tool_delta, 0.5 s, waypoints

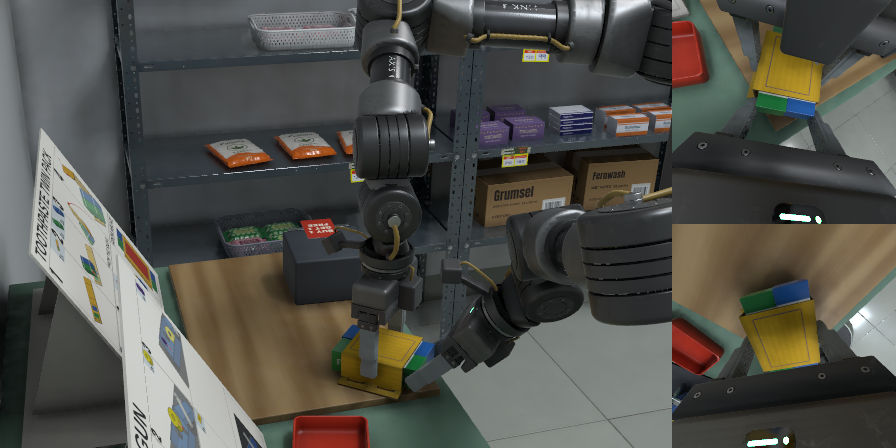R 72 653 1022, 0 100 0, 42 0 91, 81. L 129 659 998, -60 75 28, 42 0 91, 70. Base. Camera 699, 1 42 91, 100 -2 0

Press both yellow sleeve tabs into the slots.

R500499501500500500497 L499499501500500500495 B500500500
